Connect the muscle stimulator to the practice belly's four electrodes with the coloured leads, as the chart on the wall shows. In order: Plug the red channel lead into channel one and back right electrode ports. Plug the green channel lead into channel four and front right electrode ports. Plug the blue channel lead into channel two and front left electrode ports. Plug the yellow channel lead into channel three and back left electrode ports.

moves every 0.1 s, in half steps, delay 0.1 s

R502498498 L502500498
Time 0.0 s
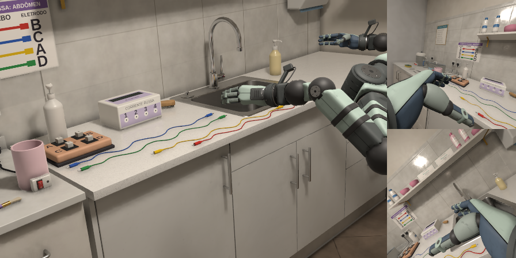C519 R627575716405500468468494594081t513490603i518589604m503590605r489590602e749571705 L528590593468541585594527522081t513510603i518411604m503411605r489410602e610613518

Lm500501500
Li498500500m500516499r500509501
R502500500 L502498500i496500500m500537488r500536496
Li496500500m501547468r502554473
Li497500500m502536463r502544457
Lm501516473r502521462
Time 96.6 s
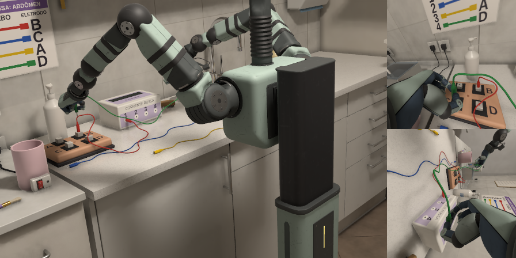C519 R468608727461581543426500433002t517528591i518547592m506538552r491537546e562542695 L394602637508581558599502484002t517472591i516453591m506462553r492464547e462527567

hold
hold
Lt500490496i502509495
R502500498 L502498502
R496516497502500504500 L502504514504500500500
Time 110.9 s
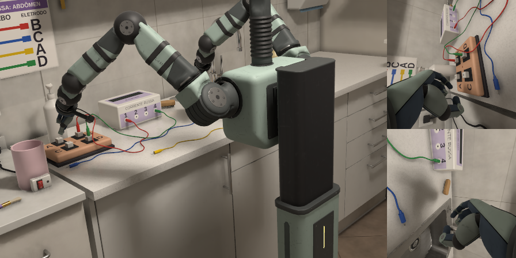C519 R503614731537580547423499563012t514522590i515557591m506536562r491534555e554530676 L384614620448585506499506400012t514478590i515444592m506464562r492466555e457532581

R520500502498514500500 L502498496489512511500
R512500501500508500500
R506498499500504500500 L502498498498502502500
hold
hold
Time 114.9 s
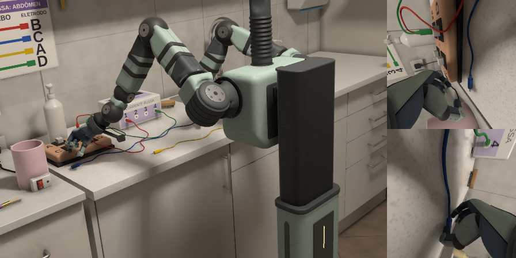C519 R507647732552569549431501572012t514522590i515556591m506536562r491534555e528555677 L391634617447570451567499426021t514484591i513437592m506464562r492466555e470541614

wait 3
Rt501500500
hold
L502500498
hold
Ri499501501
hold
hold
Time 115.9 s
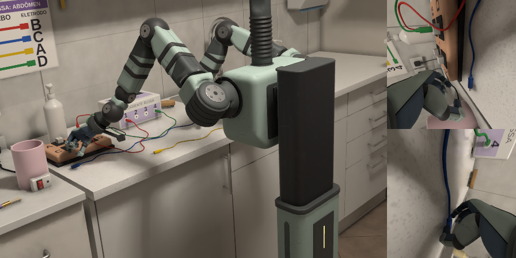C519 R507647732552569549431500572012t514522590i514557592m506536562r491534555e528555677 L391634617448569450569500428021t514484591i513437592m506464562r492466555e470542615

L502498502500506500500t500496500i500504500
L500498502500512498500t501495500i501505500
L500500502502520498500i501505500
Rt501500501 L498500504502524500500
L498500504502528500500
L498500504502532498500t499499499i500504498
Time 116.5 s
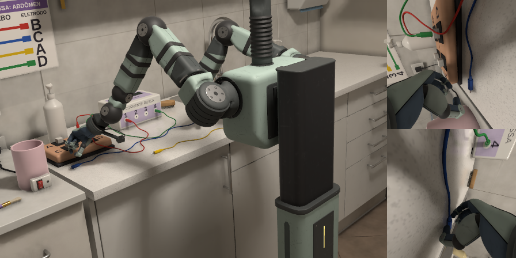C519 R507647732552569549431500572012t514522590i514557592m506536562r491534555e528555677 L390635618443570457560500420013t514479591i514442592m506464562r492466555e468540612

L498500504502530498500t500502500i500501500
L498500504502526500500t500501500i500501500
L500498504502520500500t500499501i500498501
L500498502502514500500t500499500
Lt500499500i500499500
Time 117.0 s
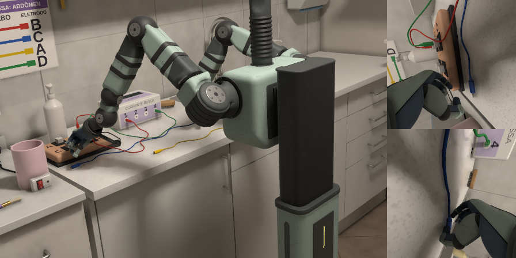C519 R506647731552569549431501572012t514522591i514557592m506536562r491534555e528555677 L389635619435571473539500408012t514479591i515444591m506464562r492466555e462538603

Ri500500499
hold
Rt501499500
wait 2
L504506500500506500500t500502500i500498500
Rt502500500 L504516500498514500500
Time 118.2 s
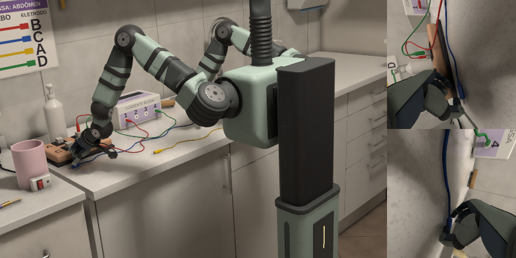C519 R506647732552569549431501572012t514522590i514557591m506536562r491534555e528555677 L388643620431571487519500402015t514480591i515441591m506464562r492466555e453543598

L504520500
L504510500
hold
Li499500500
hold
Rt501501501i500499501 Lt501498500i500501500
R504500502t500504500i500496500 L504500502t501495500i501504500
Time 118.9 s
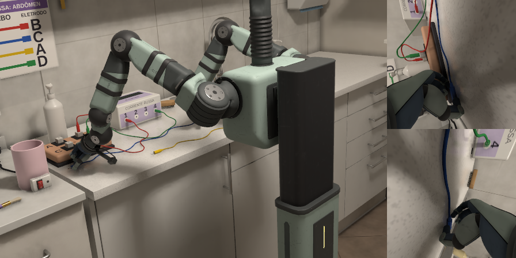C519 R506647731552569549431501572012t514522590i514557591m506536562r491534555e528555677 L388646620430571489516500401015t514480590i514441591m506464562r492466555e450547598

R506500503i500495500 L506500501
Rt500504500i500495500 Li501504500
Ri501495500 Li500504500
Ri500495500 Li500504500
Rt500502500i500495500 Lt500498500i500504500
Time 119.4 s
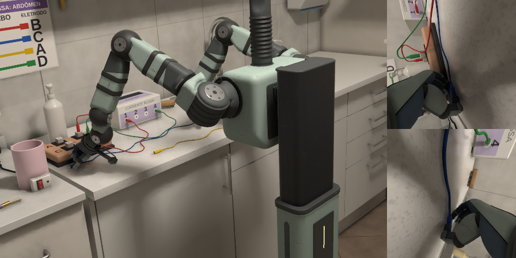C519 R507647732552569549431500572004t514527591i515551592m506536562r491534555e529555677 L389646620430571489516500401008t514475590i515446591m506464562r492466555e450547598

Rt500502500i500495500 Lt501497500i501504500
Rt500498500i500499500 Li501504500
Rt501506496i501493496m500500499r500500499 Lt500497500i500504500
Rt502514491i503487490m500500498r500500498 Lt500497500i500504500
Rt503520488i504483487m500500497 Lt501498498i501503498
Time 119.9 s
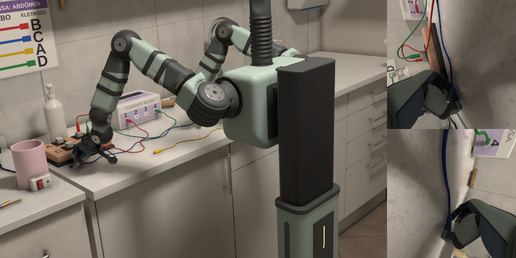C519 R507647732552569549431500572002t514528590i515548591m506536561r491534554e529555677 L389646620430571489516500401003t514473591i515450591m506464562r492466555e450547598

Rt503518490i504484489m500500497r500500498 Lt502490494i502510494m500500498r500500498
Rt503519489i504483488m500500497r500500498 Lt503483489i504516489m500500497
Rm500500497r500500498 Lt503482489i504516489r500500497
Ri504483487r500500498 L504500500t503480488i504518489m500500497
Rm500500497r500500498 Lm500500497r500500498
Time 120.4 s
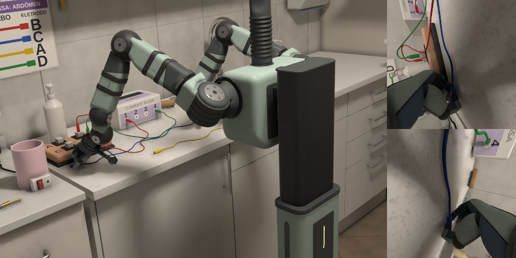C519 R507647732552569549431500572001t515528590i515548591m506536557r491534551e529555677 L389646620430571489516500401001t514472590i515452590m506464559r492466553e450547598

R502502500 Lr500500498
Rm500500498r500501498 Li504518488m500500497r500500498
hold
R500490498500498500500m500501499r500501498 L504488498m500500497r500500498
R498472496500496500500 L506468499502498498500
R493448493500492500500t502516490i503485489m500501499r500501498e522462497 L504444500509492493500t503482489i503515490m500499498r500499498
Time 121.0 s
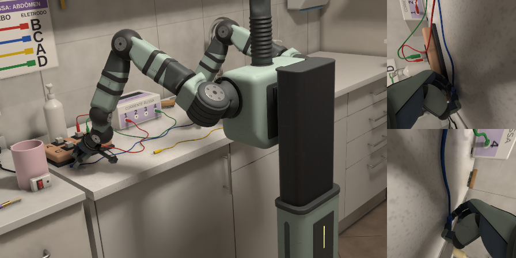C519 R506646732552569550430501572001t515528590i516548591m506537554r491535548e529554677 L389645620431571488516500401001t514472591i516452591m506464554r492466550e451546598

R490432487498488500500t501511494i502489493m500501498 L504428500514486486500t502487492i502512493r500499498
R480430484498480500500t500507496i501492495 L502430500520482481500t502491495i501508496m500499499
R470436482496472500500t501507496 L500442500522480479500r500499499
R462448483496468500500 L494452501521478477500
R460460483496466500500m500500501 L492460503521478477500r500499499
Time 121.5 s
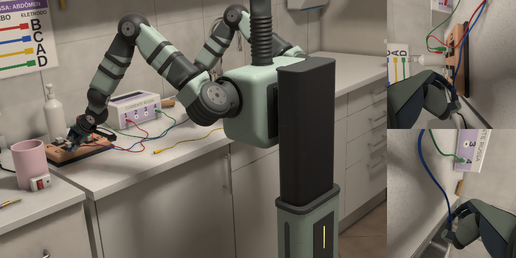C519 R501630728543570557419502559002t515528590i515548591m506538552r491536546e536542674 L389630620443582491530511405002t514472591i515452591m506462553r492465547e458535591

R462472483496466500500 L492464503522478479500
R462476483494466503500 L494466501522480479500
R462480483494466503500 L494468501522480479500
R462482483496466500500 L494470501522478479500
R464482484496468500500 L494472501521478477500
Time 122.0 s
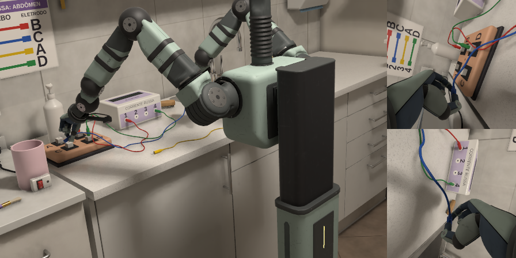C519 R489624724524573564405503532002t515528590i515548591m506538553r491536546e544535675 L387621621461592500551521416002t514472590i515453591m506462553r492464546e460530584

R462482485496466500500 L492474501521478477500
R462482485496466500500 L492476501522480479500
R462482485496466500500 L492476501522480479500
R464482484494466501500 L492476499522478479500
R464482482494466501500 L494478499522478479500
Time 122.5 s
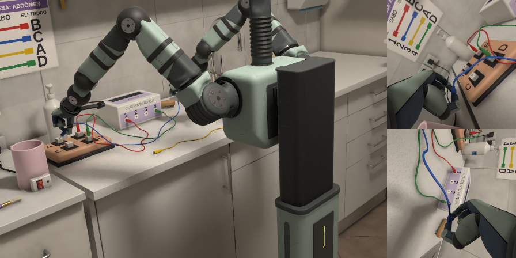C519 R478620719505575566400505502002t515528590i515548591m506538553r491536546e550533677 L385615621479597513570524432002t514472590i515453591m506462553r492464546e460529578

R464482484494466503500 L494478501522478479500
R462482485496466502500 L492478501524478479500
R462482485496466500500 L492478501522480479500
R462482485496466500500 L494480499521480477500
R462482485496466500500 L494480499521478477500
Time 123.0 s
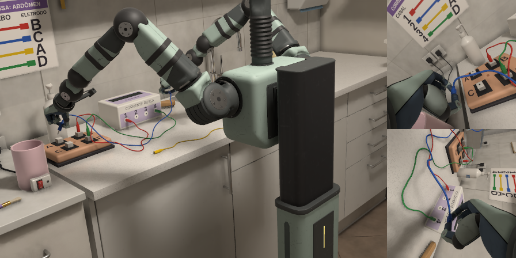C519 R466615715485578561404504472002t515528590i515548591m506538553r491536546e553534682 L383610622494595530585520452002t514472591i515452591m506462553r492464546e459530571

R462482486496466500500 L494478499522478479500
R462480486494466501500 L494478501522478479500
R464482486494466501500 L494480501522480479500
R464484486496468502500 L494480501522480479500
R468486488496472502500 L494482499520480481500
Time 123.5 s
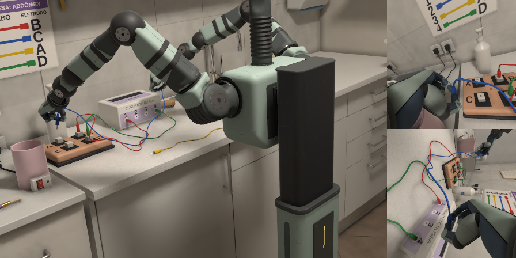C519 R455611711468580550417502444002t515528590i515548591m506538553r491536546e552538686 L381605622505587548596510472002t514472591i515452592m506462553r492464546e458531565

R474488489496478500500 L496484500516484484500
R483490492498484500500 L500488500511490489500
R493494495500490500500 L502492500505494493500
R500496496
L504496500
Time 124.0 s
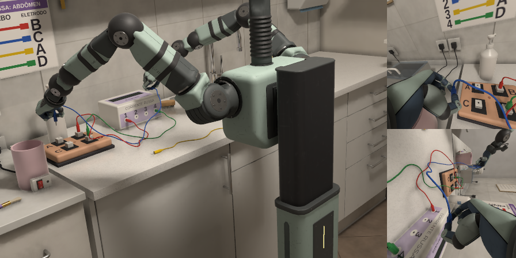C519 R449609708460581543427501432002t515528590i515548591m506538553r491536546e549542688 L380602623509581558599501484002t514472591i515452592m506462553r492464546e457532561

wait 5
L504496500
hold
hold
hold
R494518501502500504500 L504504518506500501500
R486540500505502505500e481530512 L507512539512500501500
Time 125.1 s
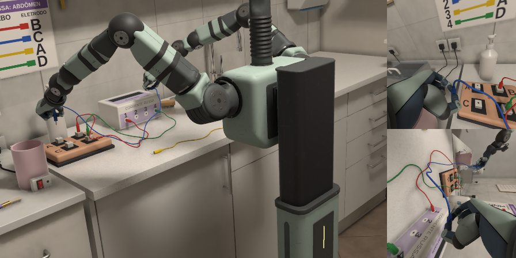C519 R449609708460581543427501432002t515528590i515548591m506538553r491536546e549542688 L380602622509581558599501484002t514472591i515452592m506462553r492464546e457532561

R473564497507502509500 L508522564518500500500
R468576498511502511500 L507530576522500501500
R465586496512502513500t500507497 L506542568520498502500
R467584496511502511500 L506554546516498502500
R478572499509502507500 L505562522
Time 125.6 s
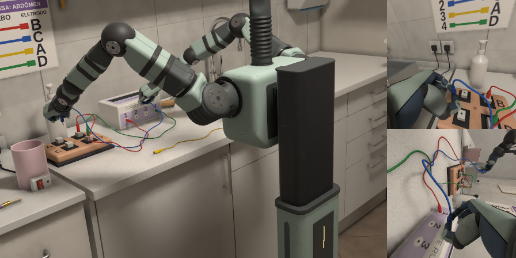C519 R442625708455574550426500433002t515528590i515548591m506538553r491536546e541553690 L381609638508571570599504484002t514472591i515452592m506462553r492464546e450538565

R488558501505500505500t500509497i502490495 L503562506
R493538507 L504548502
R494522513 L504534502
R497508508 L504518502
hold
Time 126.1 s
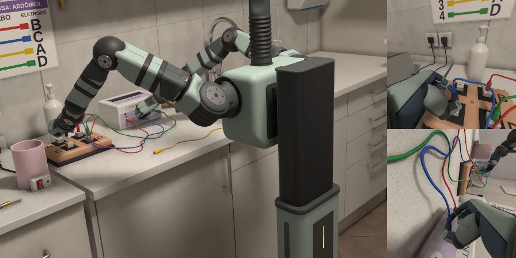C519 R437639709452570553426499433002t514528590i516547592m506538553r491536546e535564690 L381623641508569572599505485002t514472591i515452592m506462553r492464546e443547568

L504498498
hold
hold
hold
R500498502 L504500502
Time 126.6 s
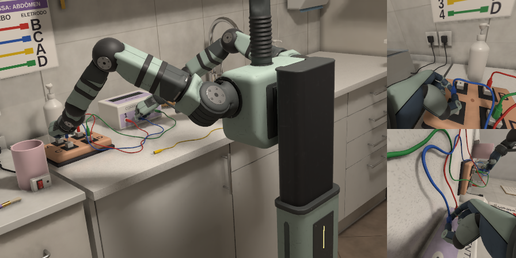C519 R436639710452570553426499433002t514528590i516547592m506538553r491536546e534564690 L381624641507569572599506485002t514472591i515452592m506462553r492464546e443548568

R498496502500498498500 L506502501
R498496504 L506504499502500498500
R498498504500498498500 L506506499
R498498504 L504506500
R498498504 L504506500
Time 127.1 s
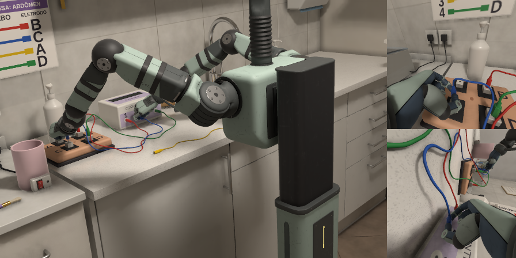C519 R435639711453571552426500432002t514528591i516547592m506538553r491536546e534565690 L381625642508568573599505485002t514472590i515452592m506462553r492464546e442548568

R497498506t501510496 L504508500
R495500509t501511495i502489493 L502510500t502488494i502510494
Rt502513494i503488492 Lt502486492i503512492
Rt502515492i503486490 Lt502484491i503513491
Rt502517491i503485489 L502506500t502483490i504515490
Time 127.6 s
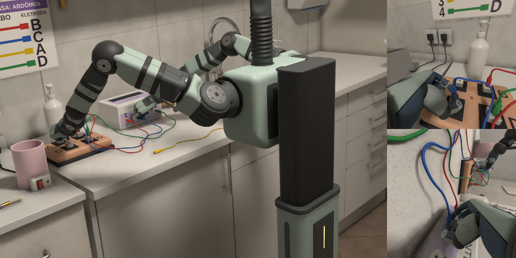C519 R435639711453571552427500432002t514527591i515547591m506538553r491536546e533567690 L381626642508568573599505484002t516472590i515452591m506462553r492464546e442549569

Rt502519489i504483487 Lt502481488i504517488
Rt503521487i505482485 Lt501480487i504517487
R502498502
hold
Rt502517490i504485489 L504506498
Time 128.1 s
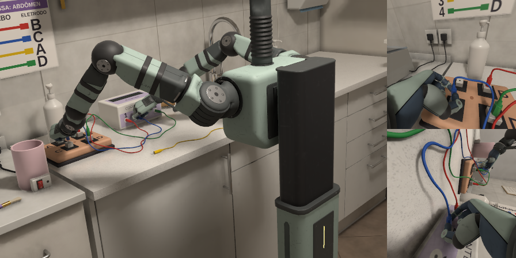C519 R434639712452571552427500432002t515527591i516547591m506538553r491536546e533567690 L381626642508568573599505484002t516472590i516452591m506462553r492464546e442550569

L504508498
Rt502519488i504483487 L502510500
Rt503521487i505481486 L502508500
hold
Rt502517490i504485489
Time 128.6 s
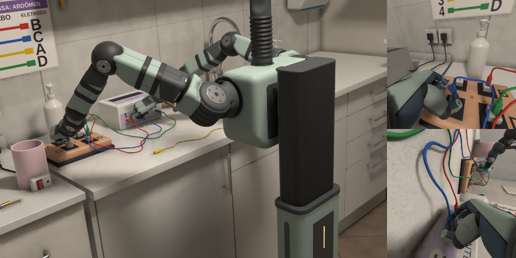C519 R434639712452571552427500432002t515528591i515547592m506538553r491536546e533567690 L381627642508568573599505484002t516472590i516452591m506462553r492464546e441550569

hold
Rt502519488i504483487
R500498504500498500500t503521486i505481485 L502510498498500500500
R497498508500494500500 L504514498498500502500
R494498513498492504500 L504518498498496504500
R492498517493492509500 L504522498500490502500
R490500519490496513500 L504524498498484500500
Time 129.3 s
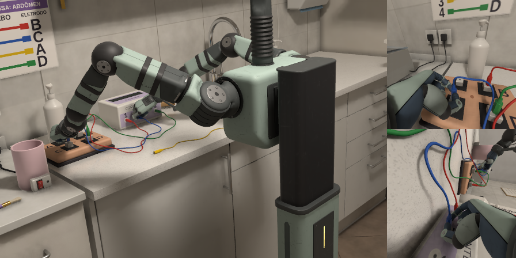C519 R434639712450571550429499430002t516527591i516547591m506538553r491536546e533569691 L381627641506568573599507485001t516471590i516452591m506462553r492464546e441550569

R490500519488498516500 L504526498498480500500
R490500519495500507500 L502524500498490500500
R490500517511502491500 L500522500498514498500
R491502509521502477500 L500520498498532496500
R491500509525500473500i504482487 L498514498498538498500t499481488
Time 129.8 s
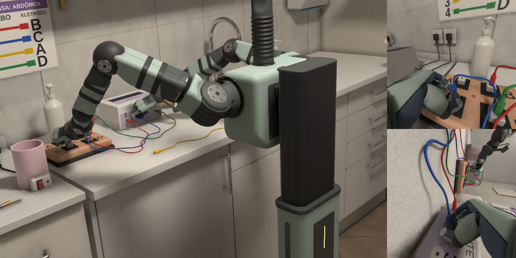C519 R432638714446571545431493428002t518528590i516547591m506538553r491536546e533573692 L382630641501567574599508491001t518471590i516452591m506462553r492464546e441551570

R491500511 L500514498498522498500
R494500513497502506500 L502514500498494498500
R496500515488502516500 L504512500498480498500
R499500510 L504508500498486500500
R499500508498500504500
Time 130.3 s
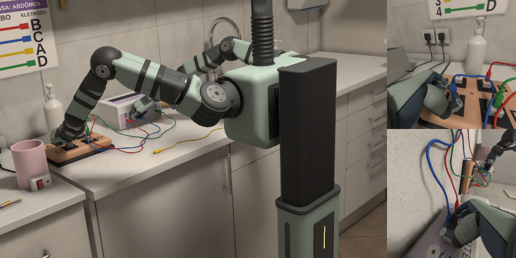C519 R432638714451572549431502428002t518528590i516547591m506538553r491536546e531572690 L382630641508567573598508482001t517471590i516452591m506462553r492464546e440553570

L502506498t498481488i504519486
hold
hold
R500500504 L502504498
R502500502 L502500500
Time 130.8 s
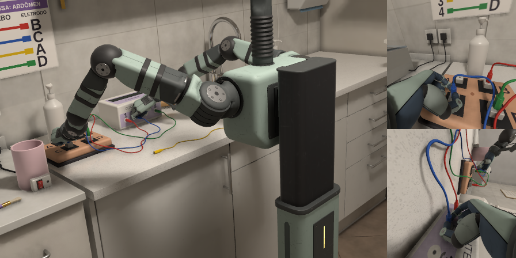C519 R432638714449571548431500428002t518528590i516547591m506538553r491536546e532571691 L382630641507567574598508484001t517471590i516452591m506462553r492464546e440552569

R506500499 L502498500
R508500497 L502494500
Rt500519488
Rt499514492i503486491m500500499 L502496498
R504500500 L502502498
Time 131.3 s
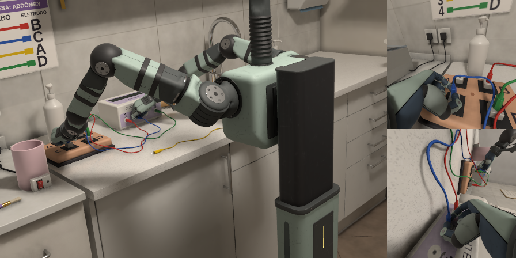C519 R433638714449571549431500428002t518528591i516547592m506538553r491536546e532570691 L382629641507568573598507484001t516471590i516452592m506462553r492464546e441551569

R500500502t499516491i503485489 L502508498
R498500504t500518489i504483487 L502512498
R497500508t500519488i504482486m500500501 L502518498
Rt500520487i504481485
L502518498
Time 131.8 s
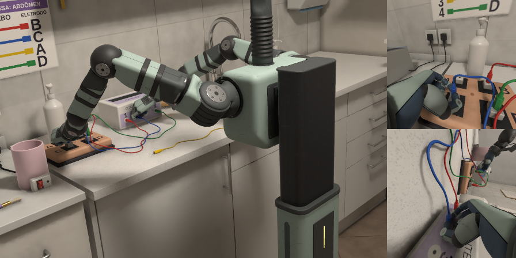C519 R433638714449571548431500428002t518528590i516547592m506538552r491536546e532571691 L382630641506567574598509484001t516471590i516452591m506462553r492464546e440552569

hold
R497500506
L502518498
Le492516481
L502518500e487528459
Li504519485e486536447
Lt498482489e488540449
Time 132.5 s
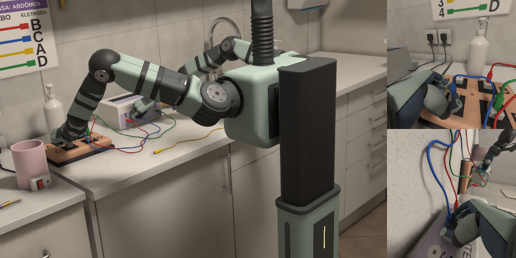C519 R433638714449571549431500428002t518528590i516547592m506538553r491536546e532571690 L382630641506567574598509484001t516471590i516452591m506462553r492464546e439555565

Le488542453
L504518500e491544457
Le491546461
L504516502e494546465
Le494548468
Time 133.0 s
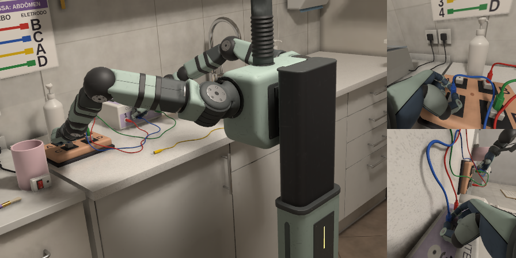C519 R433638714450571549431500428002t518528590i516547592m506538553r491536546e532571690 L381630641506567574598508485002t516472590i516452591m506462553r492464546e437564552

Rt500519489i504482486 Lt499482490i503518487e495546474
Rt500510495i502490494 L504514500t499491496i502510495
R500500504t500499500i500499500 L504510500t500501500i500501500e497518494
R502500502i500501500 L504506502i498499500
Rt500499500 Lt500501500
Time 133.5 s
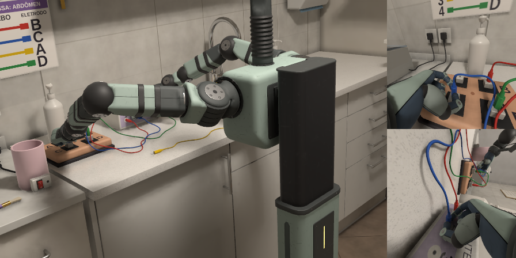C519 R433639714450571549431500428003t518527590i515547592m506538553r491536546e532571691 L381631641506568573599507485002t516472590i518452591m506462553r492464546e437572546

Rt500499500i500501500 Lt500501500i499498500
Rt500498500i500502500 Lt500502500i500498500
R506486497t500494500i500506500m500500501r500500501 L503496488t499505500i499494500m500500501r500500501
R506468497t498494501i499510499m500499504r500499504 L499494472t499505500i499493500m500501505r500501504
R507444493500504500500t497497500i499507500m500500505r500498506e512466499 L494484454498502500500m500502506r500502506
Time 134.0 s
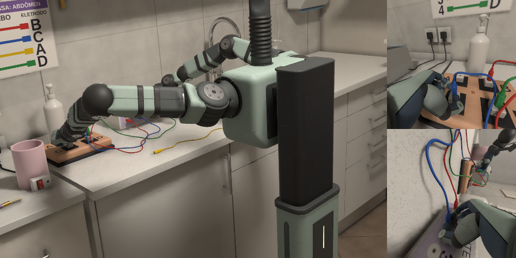C519 R433637714450571549431500428009t518523590i515552592m506538553r491536547e532570691 L381631640507568573599507484009t516476590i515447591m506463553r492464547e437573545

R510424487500510500500i499503500m500500505r500498506 L493464442496502502500i499497500m500501506r500502506
R519410488498516502500m500500505r500499504 L497444440493504505500t499500501m499500505r500501505
R531406490496524500500r500500503 L501428445487506508500
R551424506496532500500t499500500m500499503r500500502 L512432464479510511500
R574456525496536500500 L523450489473512513500m500500501r500500501
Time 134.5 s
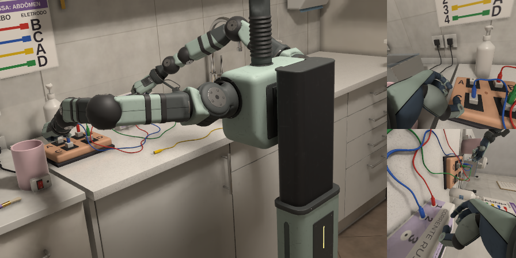C519 R437617712456572554421499438013t515522591i514557592m506537561r491534554e538553688 L380619625506573568598510481012t515478591i514443591m505464561r492466555e442576532

R589484539496538500500 L534470512470514516500
R594496547496538500500 L539484525468512516500e494452533
R594498547496538500500 L540492531470512516500
R594498545496538498500e547476508 L540498533470512516500
R594498545496538498500 L542498533470514516500
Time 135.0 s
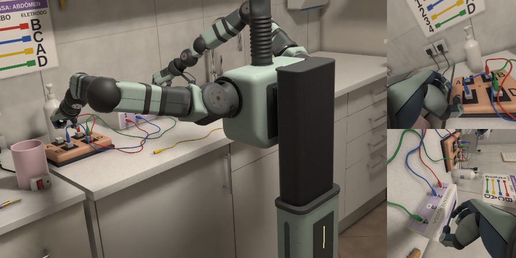C519 R460614723476574563405497468012t514522591i514557592m506536562r491534555e552540687 L388615629501589546593516467012t515478591i514443591m505464562r492467555e443567536

R594498545496536500500 L543496535470514516500
R596500547496536500500 L543496535470512516500
R596500547496538500500 L543496537470512516500
R594500545496538500500 L543498535470512516500
R594498547496538498500 L543500535470512516500
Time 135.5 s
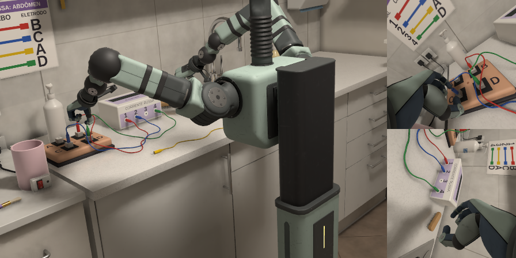C519 R485613736498576565400496501012t514522591i514557592m506536562r491534555e564534689 L398615638492598520586517452012t515478591i514443591m505464562r492467555e443551551

R594498547496538498500 L542500533470512516500
R594498545496538500500 L543498535469514514500
R596498547498538500500e531498506 L543498535469514514500
R596500547498538498500e529502509 L543498535470512516500
R595500549496538498500 L543498535470512518500
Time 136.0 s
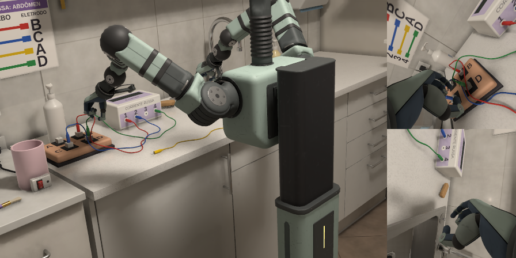C519 R509613748519578560406497534012t514522591i514557592m506536562r491534555e573532689 L408615647480598494578513438012t515478591i514443591m505464562r492467555e448540572

R594498547496538500500 L541500535470512516500
R594496547496538500500 L540500533470512516500
R594498547496538500500 L540500531470512516500
R590498545496536500500 L540500531470514516500
R586498542498534500500 L538500532471512514500
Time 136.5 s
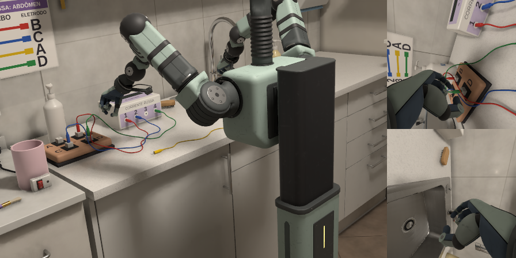C519 R534613761537580547423498563012t514522591i514557592m506536562r491534555e581532690 L418615656464589472569505428012t515478591i514443591m505464562r492467555e459535593

R571498534498528498500 L531500524477510511500
R553498524498522498500 L522500515485506508500
R532498512500514500500 L511500507493504505500
L502500500496502502500
hold
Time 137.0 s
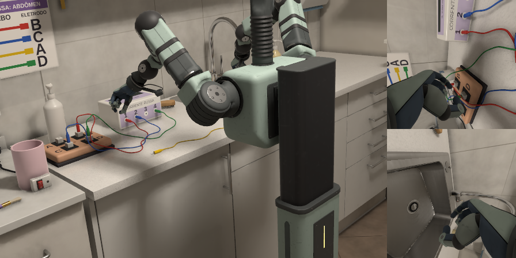C519 R548614768545581537437499577012t514522591i514557592m506536562r491534555e584533692 L424615661456581461564498423012t515478591i514443591m505464562r492467555e468536606

hold
hold
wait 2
R498498496 L498500496
hold
hold
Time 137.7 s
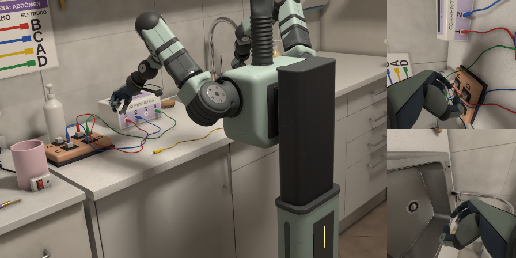C519 R548614768545581538437499577012t514522591i514557592m506536562r491534555e583534692 L424615661456581461564498423012t515478591i514443591m505464562r492467555e468536607

R500498496
hold
L502498496 B499500500
B491498500
B478495500
R505494493500500500500 B463491500
